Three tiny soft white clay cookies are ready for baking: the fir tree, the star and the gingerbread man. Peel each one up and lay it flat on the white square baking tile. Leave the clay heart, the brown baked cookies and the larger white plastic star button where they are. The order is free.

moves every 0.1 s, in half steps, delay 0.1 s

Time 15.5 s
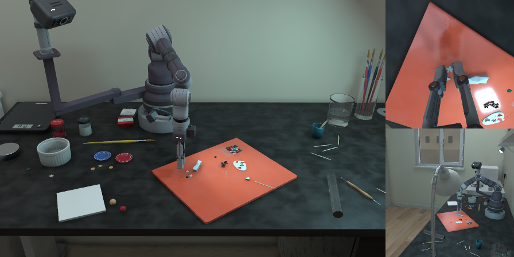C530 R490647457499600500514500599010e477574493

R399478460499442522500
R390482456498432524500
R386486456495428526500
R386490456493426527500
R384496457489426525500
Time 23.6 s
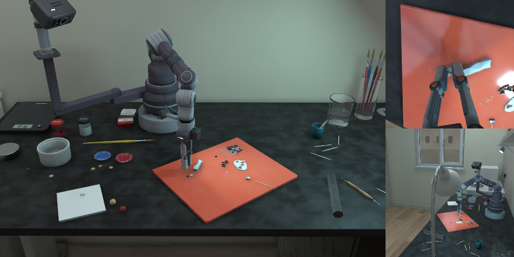C530 R494648458500600500547500588008e477576492

R438476470504448514500
R421478461506434518500
R413482456505426520500
R412486457502422522500
R412490457500420523500
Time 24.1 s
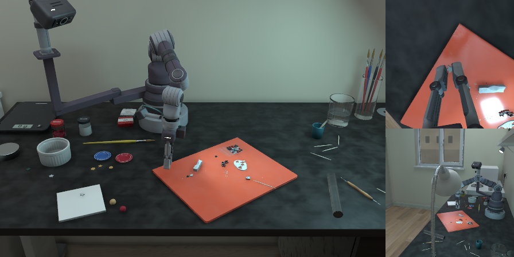C530 R481644451489599501509500600008e479576492

R413492459497420523500
R414496461494420522500
R414498461491420520500
R414502461490420518500
R411506460489420516500
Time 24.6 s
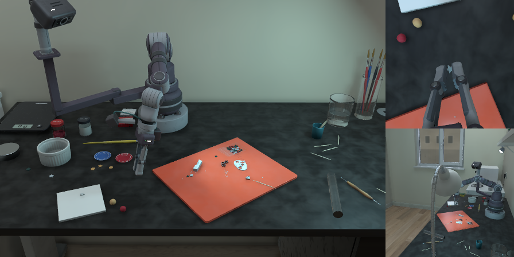C530 R463642443477596487454501589008e476577491

R406510460488420514500
R401518459490420511500
R400526457492426507500
R416536464496444505500
R441542475497466502500
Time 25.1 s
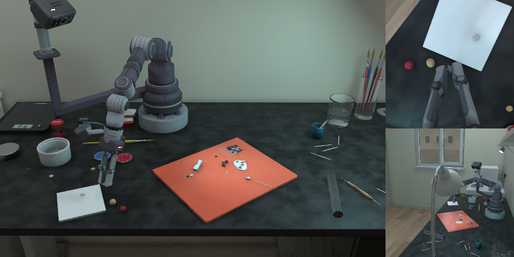C530 R443646434482593469414500551008e465580491

R467536487498484501500
R487526494
R496514498
R499510498
hold
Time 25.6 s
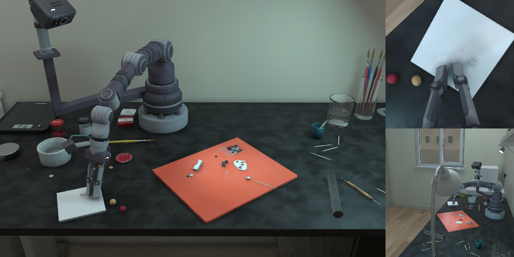C530 R437652432485593466409500541008e459590490

R500502500
hold
hold
hold
R500500500500500500508
hold
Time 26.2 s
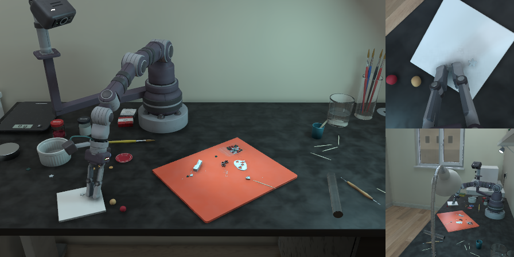C530 R437652432485593466409500541008e459591490

hold
hold
hold
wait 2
R500496500
R501490502
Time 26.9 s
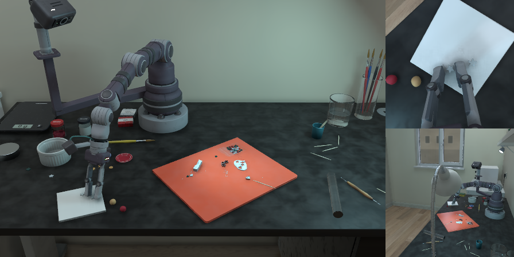C530 R437652432485593466409500541016e459591490

R509478504500502500500
R521466508
R550460517502508499500
R577460528503514498500
R603466536507522496500
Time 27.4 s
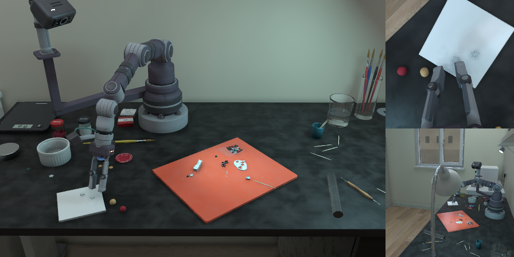C530 R442647434484593467410500543016e461584491

R615474541512526493500
R621484542517528490500
R624492545521528485500
R624498545523530484500
R624504545524530481500
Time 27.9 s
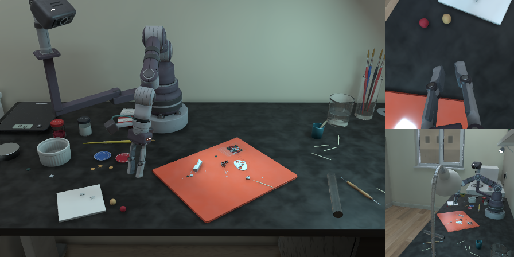C530 R465642442485596479419500559016e474573493

R624510545524530481500
R623516543523530479500
R615522541518528480500
R601526537515524482500
R575528528511516487500
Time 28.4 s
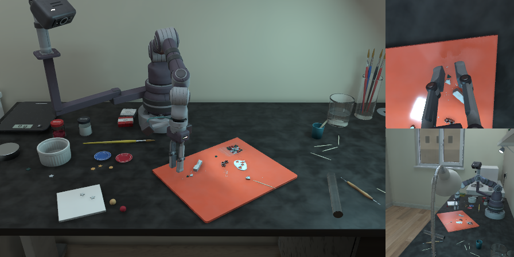C530 R490645451495600496433500575016e482575493

R548528518508510490500
R524520509
R509510504
hold
hold
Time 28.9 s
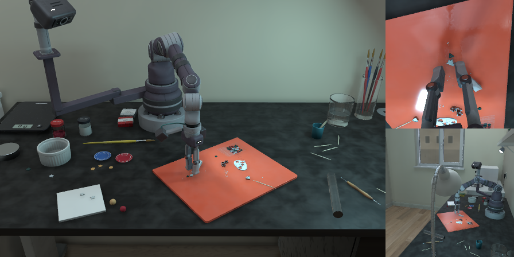C530 R499649454500600500438500579016e484578492

hold
R499508498
R499516498500502500500
R499520498
R499518498
R500512500
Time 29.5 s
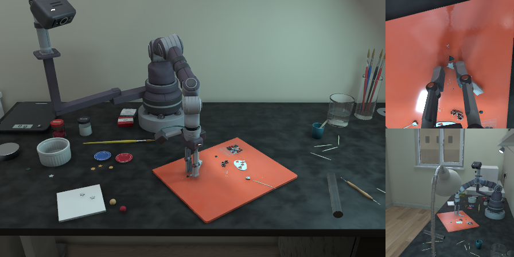C530 R498651454500600500439500579016e484579492

R500508500
hold
hold
R500502500500500500493
hold
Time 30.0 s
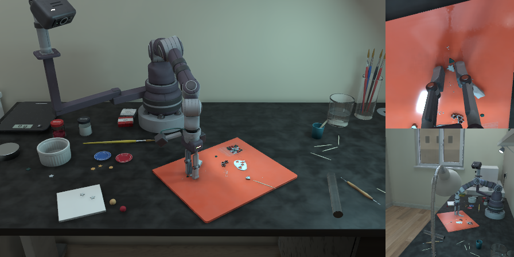C530 R498653454500600500439500579016e484580491

hold
hold
hold
hold
hold
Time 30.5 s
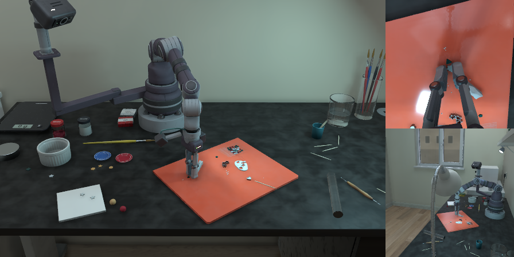C530 R498653454500600500439500579008e484580491

hold
hold
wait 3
R502500499
R502496499
R502492499
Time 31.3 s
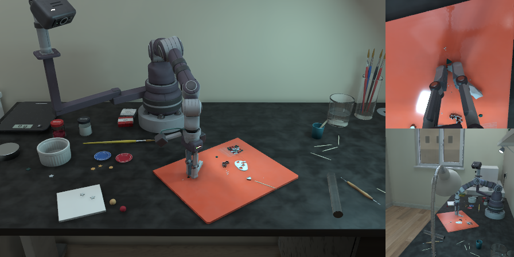C530 R498653454500600500439500579008e484580491

R500484500
R500480500
R500476500
R500482500
hold
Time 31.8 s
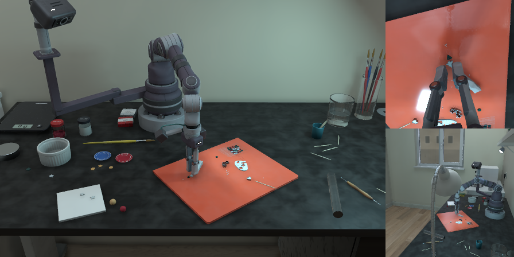C530 R499649454500600500439500579008e484579492

hold
hold
R498500501500486500511
R498502501500472500500
R496502500500460500500
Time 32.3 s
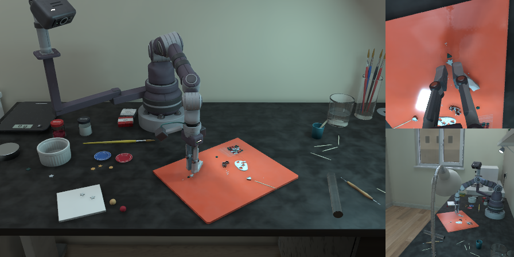C530 R498648454500600500436500577008e484578492

R497504499500458500500
R496504500500458500500
R498506501500458500500
R497506502500456500500
R498508501500456500500
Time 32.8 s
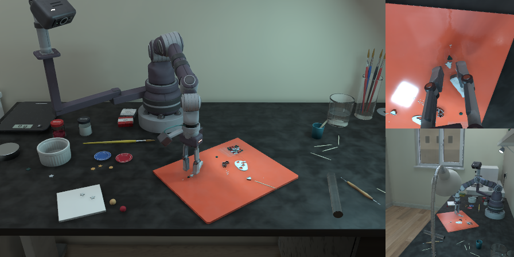C530 R498649454500600500416500555019e484578492

R496510500500456500500
R497512502500460500500
R498512501500470500500
R498512501
R500510500
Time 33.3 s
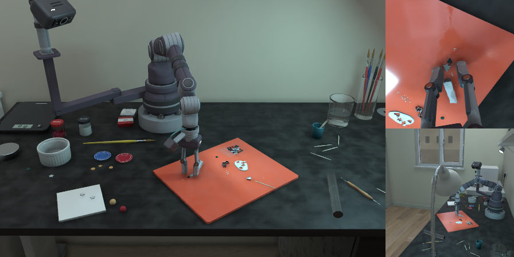C530 R497651454500600500405500530019e485578492

R500508500
hold
R500502500500504500500
R498500501500514500500
R499500503500528500500
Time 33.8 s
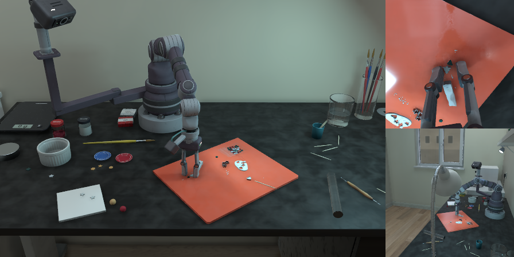C530 R497653454500600500404500529019e485579492

R499500505500538500500
R501500506500540500500
R499500503500530500500
R499500503
hold
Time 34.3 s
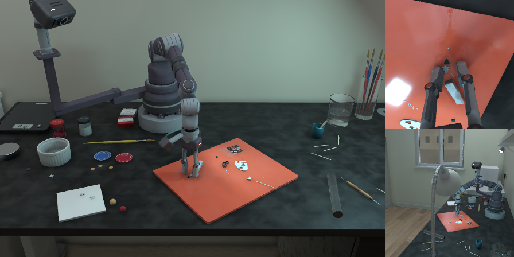C530 R497653455500600500414500550019e484579492

R500500500500502500493
R500500500
hold
hold
hold
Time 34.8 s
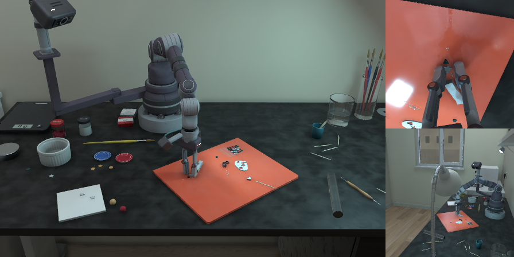C530 R497653455500600500415500552012e484578492

hold
hold
hold
R500500500500500500496
hold
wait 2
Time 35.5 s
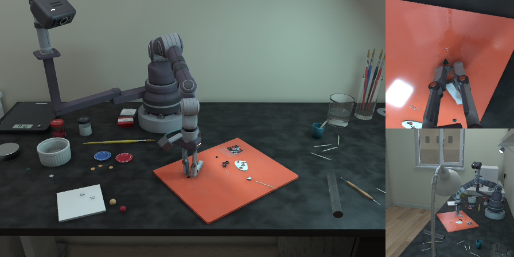C530 R497653455500600500415500552008e484578492

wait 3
R500496500
R500490500
R500484500
R500478500
R500478500
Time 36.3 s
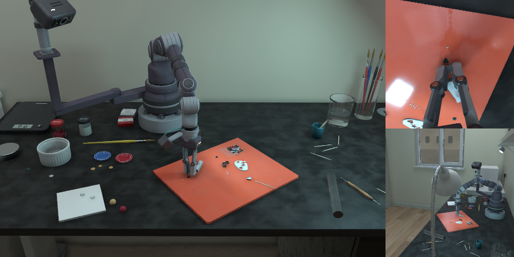C530 R497651455500600500415500552007e484578492

R500482500
hold
hold
hold
hold
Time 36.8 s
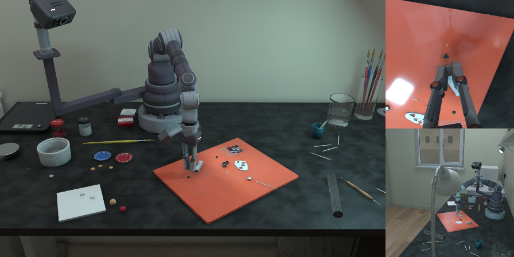C530 R497648455500600500415500552007e484576493

R491492496498498501500
R475482494497498502500
R441474484491496505500
R410474474488494507500
R383478467483490510500
R366482463481488511500
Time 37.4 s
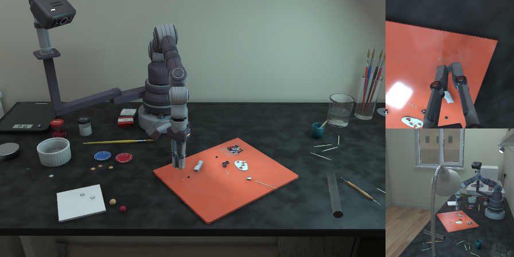C530 R487644452498600495413500550007e481573494

R359488463479488512500
R356494462479488512500
R355500460480488510500
R358508461482488509500
R361518462485490506500
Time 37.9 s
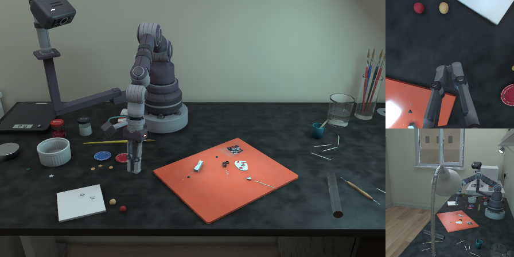C530 R458643444492598481409500542007e470571494

R369528464490490506500
R397538471
R429544479497496502500
R463538489
R484528493
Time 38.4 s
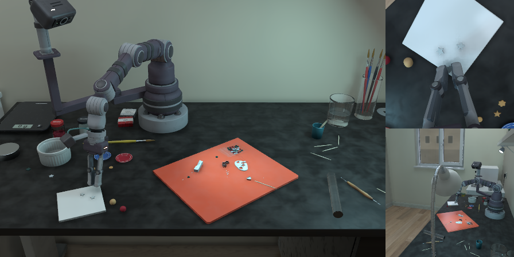C530 R436649438490596475407500537007e458585492

R496516498
R499510498
hold
hold
hold
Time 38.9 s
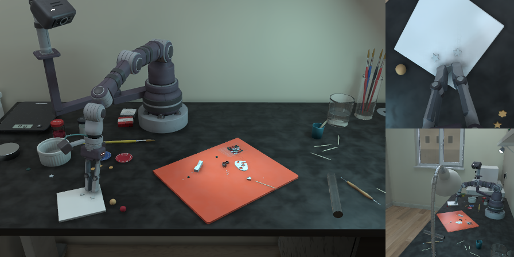C530 R435652438490596474407500537007e456590491

R500500500500500500507
hold
hold
hold
hold
R501496502
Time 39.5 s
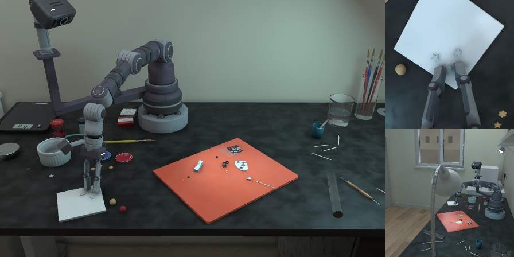C530 R435652438490596474407500537014e456590491

R501490502
R502478503
R502464508502500499540
R508446521508500498540
R514430536511500496540
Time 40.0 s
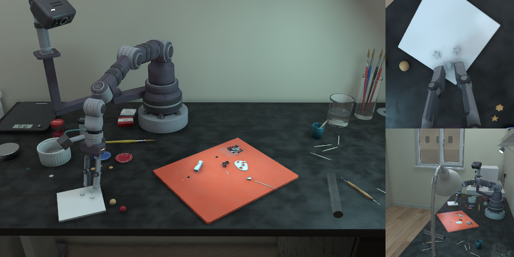C530 R435648439490596475407500537017e457587492

R518424545515500494540
R520430549513500495540
R516444539511500496540
R511462526506500499540
R505478513504500500538
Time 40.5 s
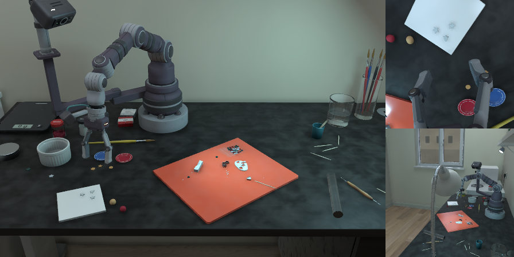C530 R439634447493598483407500537058e459573496

R501490506
hold
hold
hold
hold
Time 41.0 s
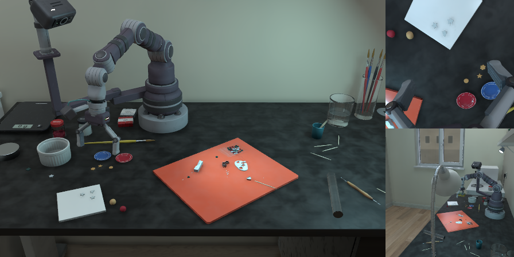C530 R439632448493598484407500537092e459570497

hold
hold
hold
hold
hold
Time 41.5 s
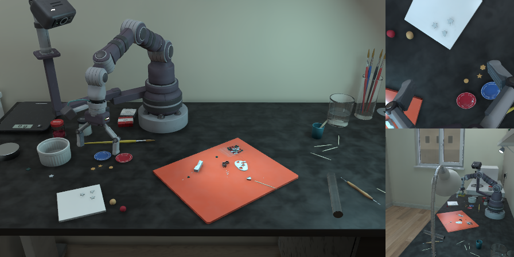C530 R439632448493599484407500537091e459570497

hold
hold
hold
hold
hold
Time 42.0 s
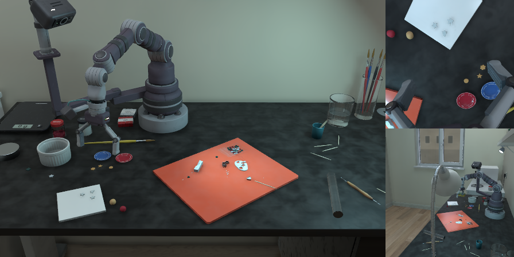C530 R439632448493598484407500537091e459570497

done
